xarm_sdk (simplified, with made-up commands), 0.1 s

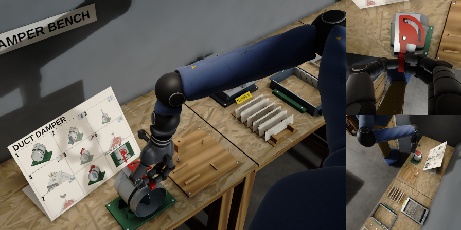R 653 -371 1094, 13 15 -98, -21 -96 -18, 10, tips 0 -21 160, 15 12 161, -15 12 160. Base. Camera 135 191 2086, 44 -58 -68, -79 -61 0
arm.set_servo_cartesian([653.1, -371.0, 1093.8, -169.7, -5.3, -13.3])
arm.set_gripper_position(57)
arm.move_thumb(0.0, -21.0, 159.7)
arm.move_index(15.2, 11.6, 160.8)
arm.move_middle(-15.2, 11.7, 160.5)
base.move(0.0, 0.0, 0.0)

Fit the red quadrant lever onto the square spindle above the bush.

arm.set_servo_cartesian([653.6, -370.4, 1086.2, -169.6, -5.4, -13.3])
arm.set_gripper_position(0)
arm.move_thumb(0.0, -10.2, 152.8)
arm.move_index(15.2, 4.0, 156.3)
arm.move_middle(-15.2, 5.1, 156.9)
base.move(0.0, -0.1, 0.0)
